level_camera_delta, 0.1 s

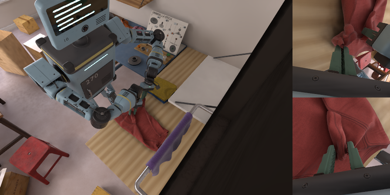R -144 1030 600, -21 93 -29, -91 -30 -30, 26. L -62 993 708, -34 82 -46, -69 -55 -47, 3. Base. Camera 1854, -3 81 58, 100 4 0

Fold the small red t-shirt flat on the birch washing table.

R503489503501500499504 L500500500500500500497
